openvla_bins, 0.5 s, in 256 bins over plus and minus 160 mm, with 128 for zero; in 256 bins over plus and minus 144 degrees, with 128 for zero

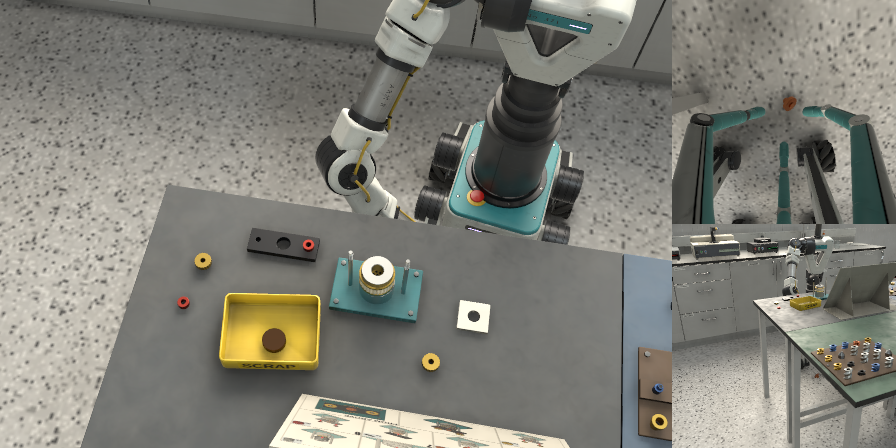R 220 279 1976, 2 49 87, -60 -69 40, 65, tips 0 -39 199, 34 20 199, -34 20 199. Base. Camera 2065, -1 -49 -87

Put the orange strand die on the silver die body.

130 145 170 129 128 128 96 128 128 128 128 128 128 128 128 128 128 128 128
